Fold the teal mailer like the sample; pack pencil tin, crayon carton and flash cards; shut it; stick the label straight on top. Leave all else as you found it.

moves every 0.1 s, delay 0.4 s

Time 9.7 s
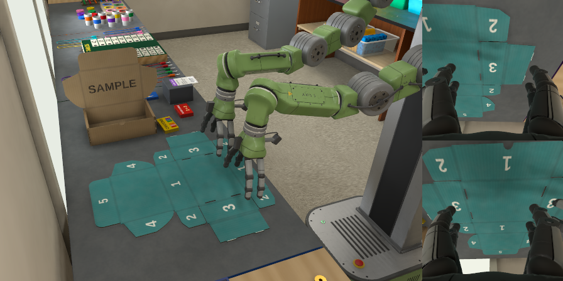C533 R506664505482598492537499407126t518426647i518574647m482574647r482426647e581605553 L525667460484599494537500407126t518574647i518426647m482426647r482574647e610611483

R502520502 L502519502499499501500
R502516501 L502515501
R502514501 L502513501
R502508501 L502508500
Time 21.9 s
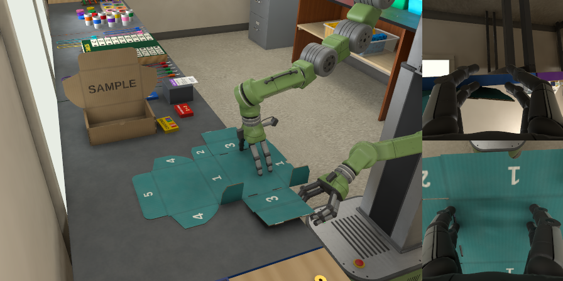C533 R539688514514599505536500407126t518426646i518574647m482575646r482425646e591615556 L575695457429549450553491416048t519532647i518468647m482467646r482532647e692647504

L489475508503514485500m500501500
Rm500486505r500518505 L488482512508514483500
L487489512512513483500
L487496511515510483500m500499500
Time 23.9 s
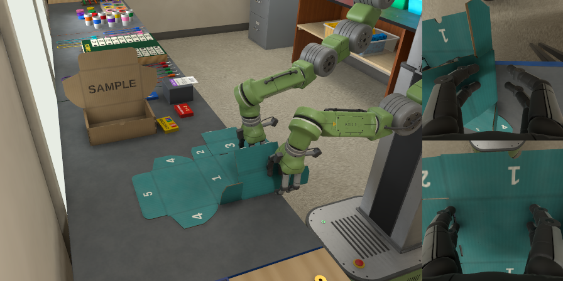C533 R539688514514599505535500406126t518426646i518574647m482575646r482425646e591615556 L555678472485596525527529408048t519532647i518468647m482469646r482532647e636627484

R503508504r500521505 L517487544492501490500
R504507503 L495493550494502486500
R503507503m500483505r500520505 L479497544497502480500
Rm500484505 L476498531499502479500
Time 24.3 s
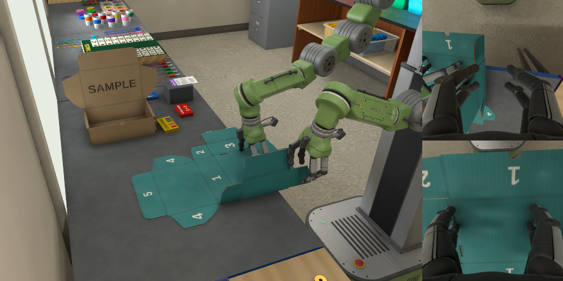C533 R539688514514599505535500406126t518426646i518574647m482575646r482425646e591615556 L571664470485598515538520409048t519532647i518468647m482467646r482532647e648626489

Rr500518505 L485498516500501487500
hold
Rm500485505r500517505
L501501500
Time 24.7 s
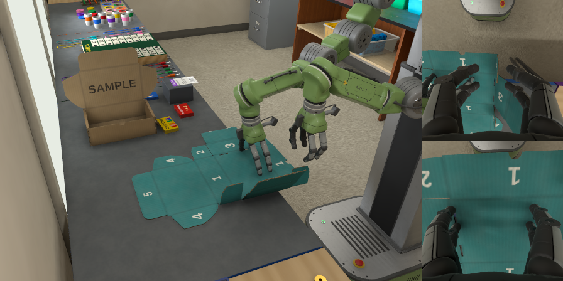C533 R539687514515599506536500407126t518426646i518574647m482573647r482428647e591615556 L572660488505600506538504408048t519532647i518468647m482467646r482532647e643617495

R504505501t500505500i500496500m500490502r500507502
R505496498t500510500i500490500m500490500r500501500
R507486495t500513500i500488500m500489499r500501500
R508477496498499499500t500511500i500489500m500491499r500497499
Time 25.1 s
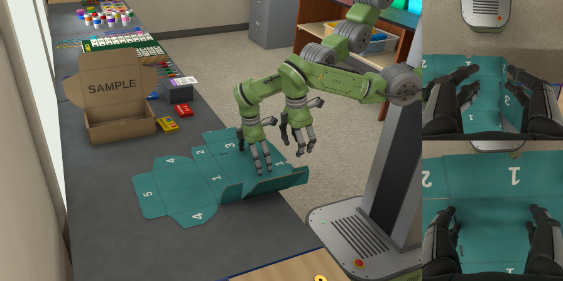C533 R539687514515599506536500407126t518426646i518574647m482573647r482428647e591615556 L569660492516599506538499407048t519532647i518468647m482467646r482532647e634610496

R509475502495500499500t500508500i500489500m500491499
R507482518492500498500t500505500i500489500m500489500
R504490532490500498500t500504500i500489500m500489500 L498501504
R502496539489500498500t500505500i500489500m500488500 L483506514
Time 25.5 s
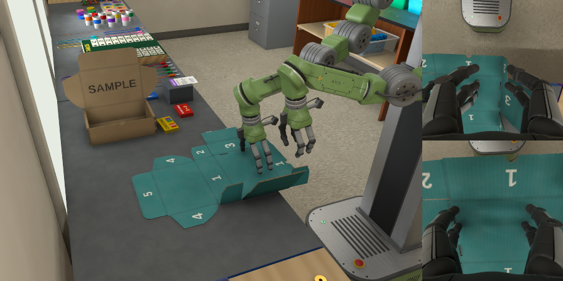C533 R540685513516598506536500407113t518435646i518565647m482563648r482430647e592614555 L568660492516598506538500407048t519532647i518468647m482467646r482532647e634611496

R501499540489500498500t500506500i500488500m500489500 L470513521e471496506
R500500539489500497500t500506500i500488500m500488500 L465520521
R500501539489501497500t500506500i500488500m500488500 L467526515
R501501538489501498500t500506500i500495500m500490500 L472532506
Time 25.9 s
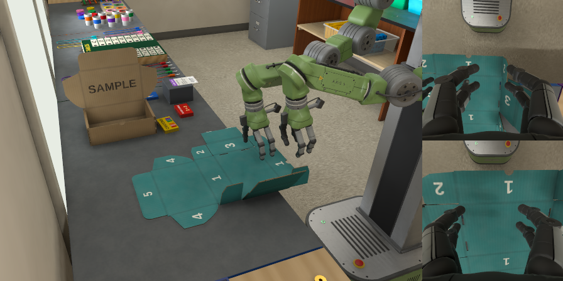C533 R543678518518598495536489407092t518444647i518552647m482552647r482427647e597616564 L568660492516599506538500407048t519532647i518468647m482467646r482532647e634611496

R502501538489500498500t500506500i500495500m500495500 L477535499
R502503538489500498500t500506500i500496500m500497500 L483534496
R502507535490500498500t500506500m500498500e502510519 L488530496e491503499
R502515528492500498500t500506500e500507509 L493524497e491505498
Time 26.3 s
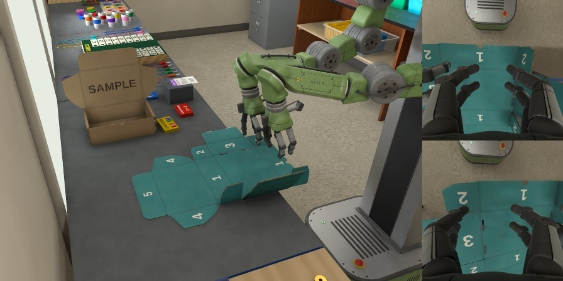C533 R543677534521596479535473410071t518451647i518539647m482539647r482427647e602620576 L555668500517598506538499407048t519532647i518468647m482467646r482532647e621610498

R501522520495500499500t500508500 L497519498
R501527511497500499500t500504499i500491498m500492498r500509502 L499515499
R503527500t500501500i500499500m500499500r500501500 L501514499
R507517484t500503500i500501500m500501500r500505500
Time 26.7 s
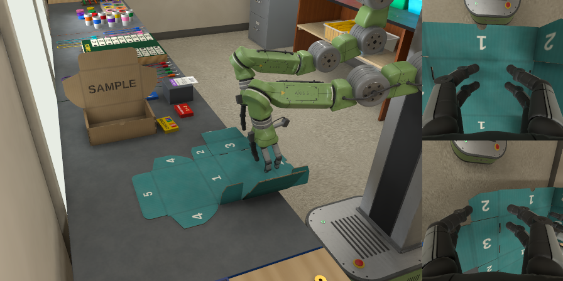C533 R543679550523590464533458416059t518458647i518533647m482533647r482427647e605624586 L547682499517598506538499407048t519532647i518468647m482467646r482532647e613612498

R509503474r500507499 L503512499m500500501
R506489477502500501500t500504500r500510499 Lr500499501
R504479484502500501500t500500501r500510499 Lm500500502
R504472486502500501500t500500501r500511499 Lr500498502
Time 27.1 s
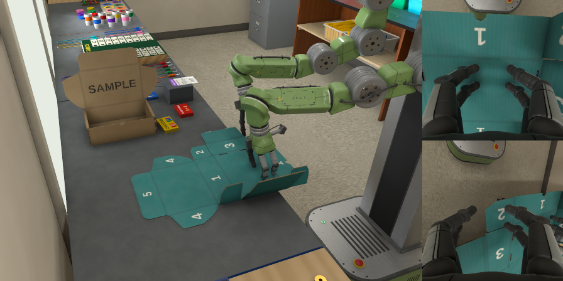C533 R544689555525588458533452419047t518464646i518528646m482528646r482432648e604627589 L545687499515599506538500407048t519532647i518468647m482468646r482533646e611613498

R505471482t500501500r500512500
R508474477502500500500t500501499r500513500 Lr500497502
R510479473502500500500r500513500 Lm500499502
R511487469r500512500 Lm500499502r500496501
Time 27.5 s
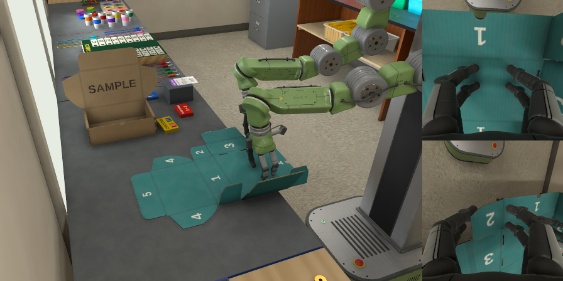C533 R547686547523589460533454417051t518465647i518532647m482532647r482440647e607627586 L545687499514599505538500407048t519532647i518468647m482468645r482534646e612614498

R511496468501500500500t500501500r500512500
R511506469t500508499i500488498m500488498r500510500 Lm500499502r500496501
R510514471t500513498i500482496m500482496r500514498
R509522475t500506499i500491498m500491498r500505499
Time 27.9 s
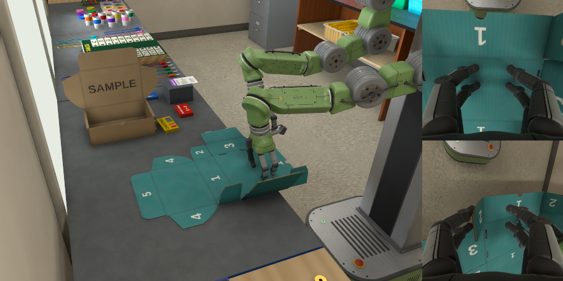C533 R550675538522590463534457416052t518463647i518532647m482532647r482455646e609623583 L545687499514599505538500407048t519532647i518468647m482468646r482533646e612614498

R506524482t500498501i500508501m500509501r500503500
R503516490 Lm500499502
Ri500511502m500511502r500499501 Lr500496501
Rr500499502
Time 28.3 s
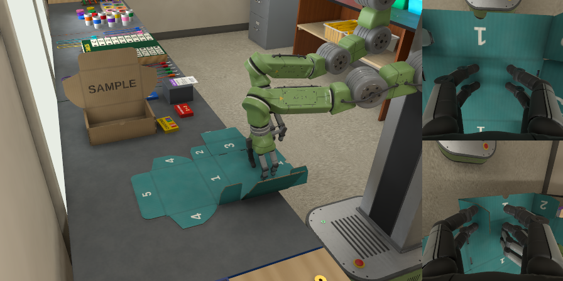C533 R555677526522591464534458416038t518470646i518524645m482524645r482466646e611624579 L545687498514599505538500407048t519532647i518468647m482468646r482533646e612614498

Rr500498502 Lr500495501
R499495502499501500500t500496500i500504500m500504500r500494501
R496475507499502502500t500491500i500510500m500510500r500487501 Lm500498502
R489456512498502504500t500486500i500515500m500515500r500480500
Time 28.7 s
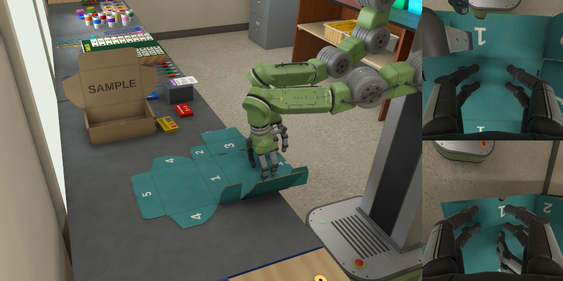C533 R557683521522591464534458416046t518468647i518530646m482531646r482469646e611626578 L545687498514599505538500407048t519532647i518468647m482468646r482533646e612614498

R478453517498503504500t500487500i500513500m500513500r500482499 Lr500495501
R466463519498503504500t500492500r500492499
R453476514498503505500i500504500m500504500r500499499 Lr500495501
R446489509498503505500r500503500 L504513501501501499500
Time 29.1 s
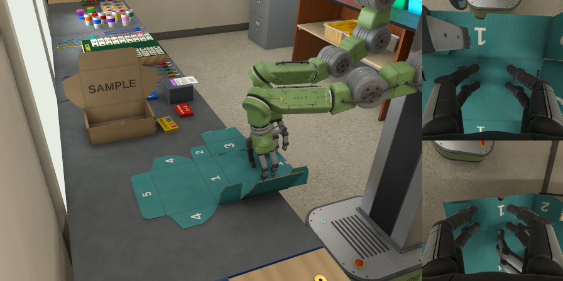C533 R556679522520591463533458416054t518465647i518535646m482535646r482465647e613625579 L545687498514599506538500407048t519532647i518468647m482468647r482533647e612614498

R443501509498503505500r500502500e461500497 L505513501499501504500e502504500
R443508510498502505500e461501499 L506513501497500508500
R443512511498502505500 L507512502496500511500
R445515508497503505500 L508511502496500511500m500499501
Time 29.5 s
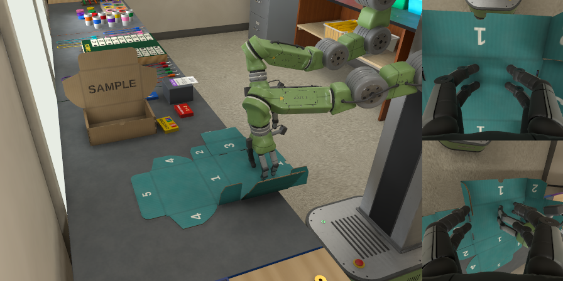C533 R543663529512590459533457416078t518452647i518547646m482547646r482450647e606619580 L545687498514599505538500407048t519532647i518468647m482468647r482532647e612614498

R447515500496505507500 L507510502496500511500
R449516492495505509500 L507510502496500511500m500499500r500496500
R452517488495505510500 L507510502495500512500
R460520489496505509500 L507511502495500512500t499500500m500499499r500497499
